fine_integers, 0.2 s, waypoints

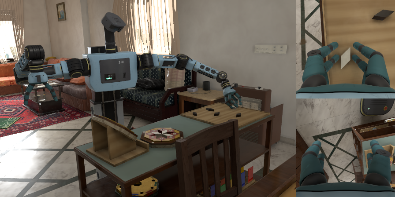R 337 -463 1061, 0 0 -100, 0 100 0, 112, tips 19 -66 131, 19 66 131, -19 66 131, -19 -66 131. L 386 744 855, 60 5 -80, 8 -100 0, 34, tips 19 25 131, 19 -25 131, -19 -25 131, -19 25 131. Base. Camera 1638 -563 1342, -86 44 -24, 46 88 -4
33746,-46285,106129,-2,-31396,8,11170,1857,-6591,13113,1857,6579,13117,-1857,6578,13118,-1857,-6577,13118,38598,74419,85502,-29528,-1170,-9833,3390,1857,2505,13088,1857,-2505,13134,-1857,-2460,13106,-1857,2476,13119,0,0,0

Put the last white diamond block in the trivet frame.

33747,-46262,106139,-1,-31399,9,11170,1857,-6583,13117,1857,6567,13123,-1857,6567,13123,-1857,-6567,13123,38603,74270,85501,-29529,-1169,-9839,3375,1857,2459,13085,1857,-2463,13128,-1857,-2451,13129,-1857,2507,13125,14,29,2
